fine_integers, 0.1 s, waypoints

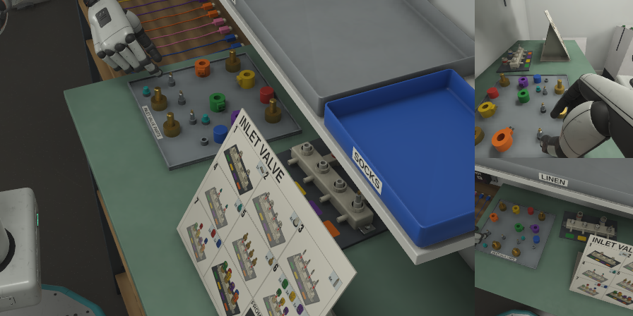R 513 380 76, 56 -10 -82, -13 -99 3, 23, tips 21 36 177, 21 98 178, 9 61 105, -14 57 94, -31 56 84. Base. Camera 407 -1131 1130, 14 72 -68, 98 -22 -3
51334,38002,7564,29335,-1795,9112,2251,2097,3589,17650,2141,9806,17831,900,6133,10511,-1403,5739,9397,-3054,5553,8426,0,0,0

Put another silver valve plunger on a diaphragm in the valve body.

51636,37917,7086,29354,-1924,8878,1651,2097,4089,17650,2141,9106,17831,847,6092,10469,-1406,5745,9363,-3026,5556,8429,12,-46,0
